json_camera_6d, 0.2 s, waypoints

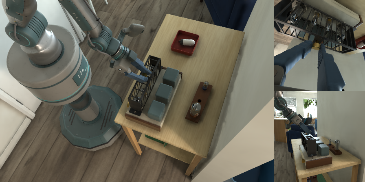R 42 -74 979, 71 48 51, 30 -87 40, 23. Camera 1038, -11 -44 -89
{"arm": {"position": [0.042, -0.074, 0.979], "rotation": [-0.635, 0.130, 0.761, 0.299, -0.867, 0.398], "gripper": 0.023}}

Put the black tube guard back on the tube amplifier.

{"arm": {"position": [0.042, -0.070, 0.987], "rotation": [-0.637, 0.129, 0.760, 0.299, -0.867, 0.398], "gripper": 0.000}}
